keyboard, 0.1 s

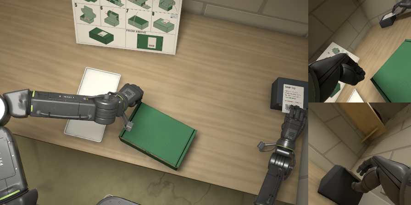R 509 1147 350, 32 42 85, 15 -91 40, 28, tips 13 19 105, 18 59 105, 3 59 106, -10 60 102, -24 62 92. L -57 1034 349, 6 100 7, -62 9 -78, 0, tips 12 -35 103, 18 -42 105, 4 -41 105, -11 -42 102, -23 -44 92. Base. Camera 2043, 0 95 32, 100 0 0

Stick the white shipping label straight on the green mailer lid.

R> s1 x1 thumb 0 2 0 index 0 -1 0 middle 0 -1 0 ring 0 -1 0 little 0 -2 0
